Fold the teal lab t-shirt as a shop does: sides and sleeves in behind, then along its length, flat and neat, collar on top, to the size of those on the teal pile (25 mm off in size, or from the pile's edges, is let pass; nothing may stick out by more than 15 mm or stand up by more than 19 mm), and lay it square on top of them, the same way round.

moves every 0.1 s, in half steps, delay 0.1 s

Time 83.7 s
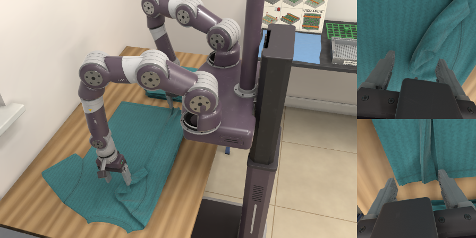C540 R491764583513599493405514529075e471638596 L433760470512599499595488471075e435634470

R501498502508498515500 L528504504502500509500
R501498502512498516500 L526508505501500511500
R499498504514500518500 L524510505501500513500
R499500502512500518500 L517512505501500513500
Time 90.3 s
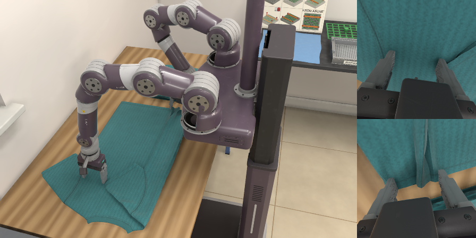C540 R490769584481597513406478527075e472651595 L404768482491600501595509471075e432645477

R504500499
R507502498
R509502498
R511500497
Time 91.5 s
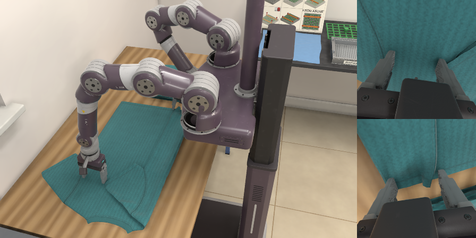C540 R493769583481597513406479527075e473653596 L404768482491600501595509471075e432645477

hold
R500492500498500499500 L500486500501498498493
R498484499499500498500 L498476499
R491486502497500495500 L494476498501500498493
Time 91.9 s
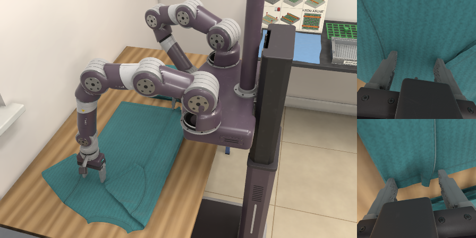C540 R493768583482598512406480528075e473652597 L404766482492600501595508471068e432645477

R482494503497500495500 L492482500
R469504506495500495500 L487486501501500498493
R460508510495500496500 L485488502499500498500
R456506510495500496500 L482490503499500498493
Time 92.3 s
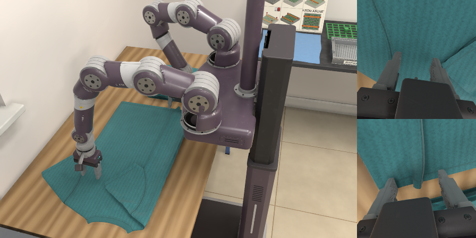C540 R488768585486599509405484528075e471647594 L402763482494600502596507471053e433642477

R453504512497500497500 L482492503
R451500511497502497500 L481492503501500498494
R451498513497500497500 L479492502
R448498515497500497500 L479496502501500498500
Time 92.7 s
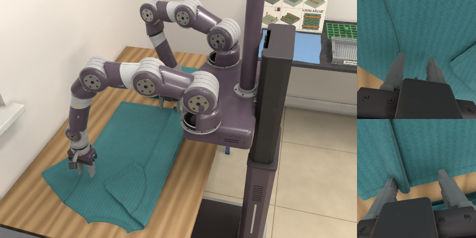C540 R476769588490599506405488528075e469643591 L397761483496600501596505471040e432643477

R448498515 L478498504
R449496513497500497500 L476496504498500499500
R451494513497500497500 L478498504499500498500
R453492514497500497500 L476498504
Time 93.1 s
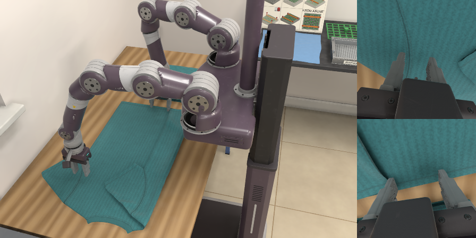C540 R465769591492600505405491529075e468641590 L392761484497600501596503471040e432645477

R453492514497500495500 L477498502
R453490512497500495500 L477498502500500500500
R456488510497500497500 L476498504
R457486511497500497500 L481500503501498498500
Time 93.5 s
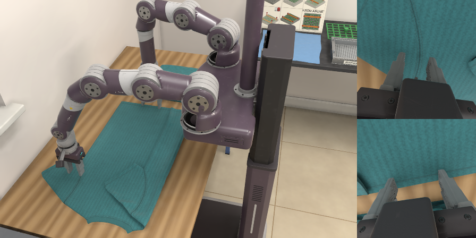C540 R454767595496600502404495529075e466639588 L386761485498600501596502471040e431651477

R461486512497500497500 L481498503
R466486509499500498500 L482498503500500500500
R469488508499500498500 L485498502
R473488507499500498500 L485496500500500500500
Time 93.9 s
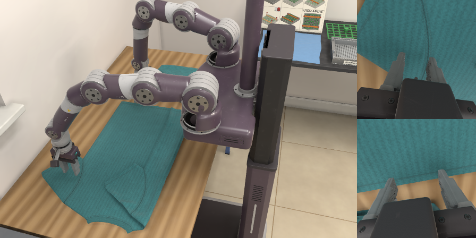C540 R446765597498600501404498529075e466639588 L382761486499600501596501472040e431654477

R480490505 L489498501
R489492503500500500500 L496498501
hold
hold
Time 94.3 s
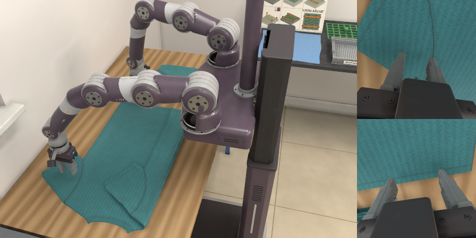C540 R442763598500600500404500529075e465639587 L379761486500600501596500472040e431657477

hold
B501500500
B509500500
B521500500
B533500500
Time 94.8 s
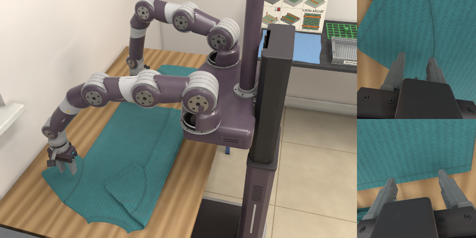C540 R442763598499600500404499529075e464639588 L379761486499600501596501472040e429657478

B540500500
B540500500
B532500500
B519500500
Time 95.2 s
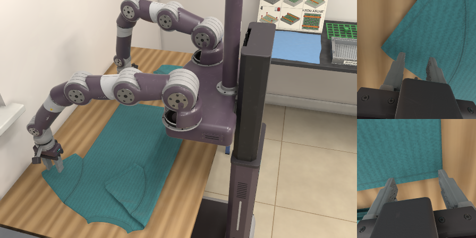C540 R423764604500600500404500529075e446639593 L360762492500600501596500472040e411657483

hold
hold
hold
hold
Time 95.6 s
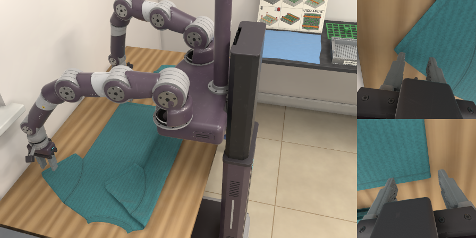C540 R422763604499600500404499529075e444638594 L359760492499600501596501472040e410656483

hold
hold
hold
hold
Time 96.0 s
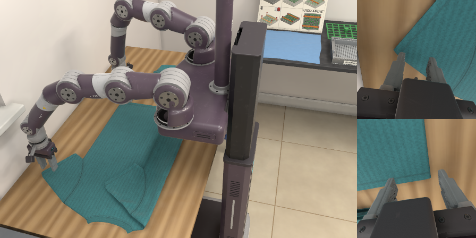C540 R421764604500600500404500529075e444639594 L358761492500600501596500472040e410657483

R504498499
hold
R500502500500500500493 L500502500
R502506501 L500508500
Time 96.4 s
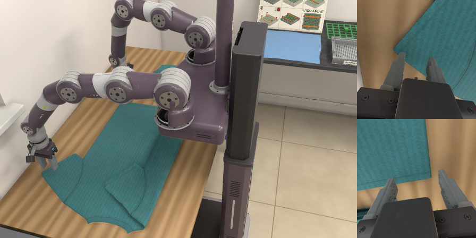C540 R422763604500600500404499529074e444639594 L358761492500600501596501472040e410658483

R504512501500500500493 L500514500
R503518503 L500518500
R503522503500500500493 L496520501
R503520503 L496522501
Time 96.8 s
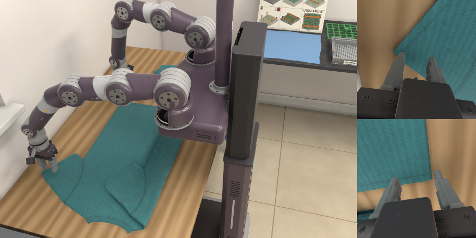C540 R422766605500600500404500529061e444642594 L358764492500600501596500472040e410661483

R503518503500500500493 L498520501498500499500
R504516501 L498514501
R502510501500500500493 L500508500
R502502501
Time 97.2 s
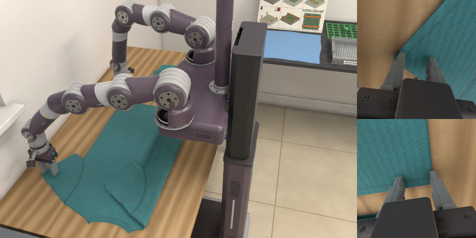C540 R422771605500600500404500529047e444646595 L356769493500600500596500472040e411670484

L502500499
hold
hold
R502500499
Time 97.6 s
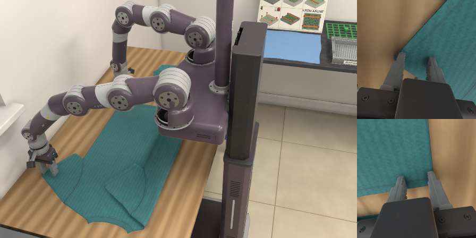C540 R422771605500600500404500529040e444647595 L356769493500600500596500472040e411671484

R502502499 L504500499
R502502501 L504504499
R500502500 L502506499
R501504498 L502504499
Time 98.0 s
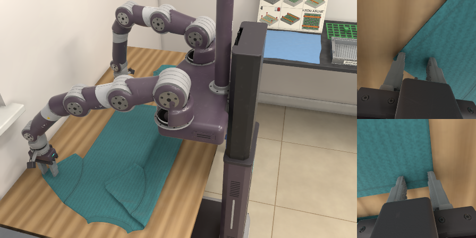C540 R422772605500600500404500529040e444647595 L356770493500600500596500472040e412672483

R502504499 L502504499
R502504501 L502504499
R502504499
R502504499 L504504499
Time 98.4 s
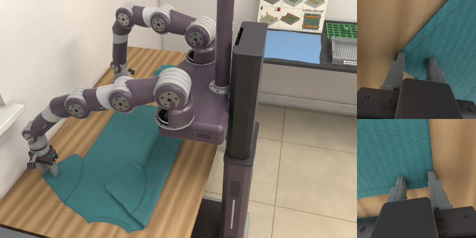C540 R422773605500600500404500529040e444648595 L356771493500600500596500472040e412674483

hold
hold
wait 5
R502504499500500500493 L504504499500500500493
hold
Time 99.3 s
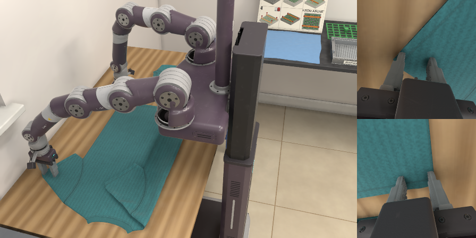C540 R422773605500600500404500529040e444648595 L356771493500600500596500472040e412673483

R500504500499500502493 L504504499500500500493
hold
R500504500499500502493 L502504499500500500493
hold
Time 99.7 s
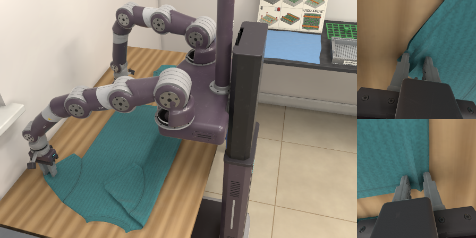C540 R422773605500600500404500529019e444648595 L356771493500600500596500472020e412673483

R502502501500500500493 L502504499500500500493
hold
R501504498500500500495 L504504499500500500495
hold
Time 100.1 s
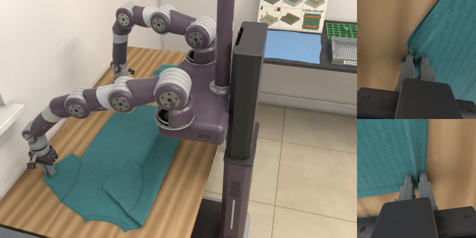C540 R422773606500600500404500529006e444648595 L356771493500600500596500471008e412673483

R502504499500500500497 L504504499500500500497
hold
hold
L504502499
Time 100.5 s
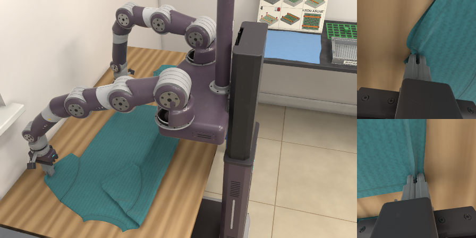C540 R422773605501600500404501529004e444648595 L356771493499600500596501471004e412673483

L504502499498500499497
R502502499499500502504 L504504499
R502504499
R502504499500500500500 L504504499500500500504
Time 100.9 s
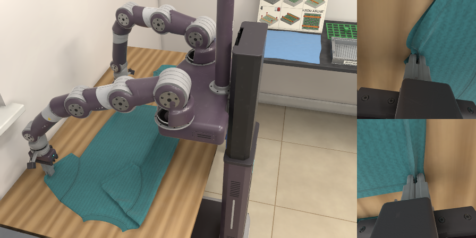C540 R422773605500600500404500529005e444648595 L356771493500600500596500471003e412673484

hold
hold
hold
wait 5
R502498499 L506488500
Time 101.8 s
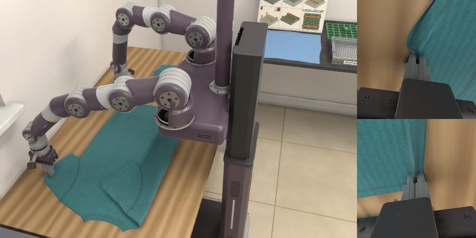C540 R422773605500600500404500529005e444648595 L356771493499600500596500471004e412673483

R502492499 L509470498
R504486499 L511452497501500498500
R506480500 L516442494
R507478498 L522438494
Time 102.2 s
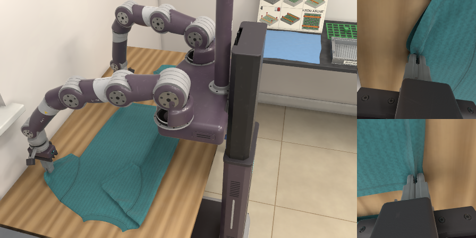C540 R422770605500600500404500529005e444645595 L358762492500600500596500471004e410659484

R505478497 L527434493
R504478499 L532432490
R505478497 L539432488
R505480497 L547436486
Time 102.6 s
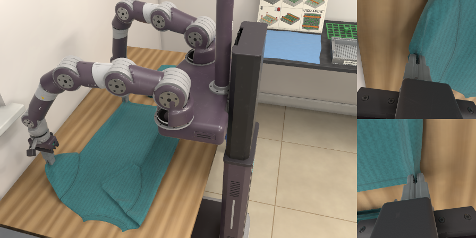C540 R423766605500600500404500529005e445641595 L365748490499600500596501472004e411640483

R507482498 L554442484
R506484500 L554450484
R507488498 L554456484
R507492498 L554466484
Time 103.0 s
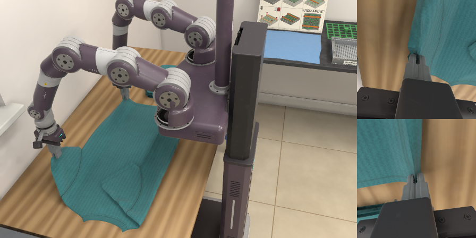C540 R424763605500600500404500529005e445638595 L374739487500600500596500472004e415627481

R504492499 L552472485
R504492499 L546478486
L537484487
L522492494
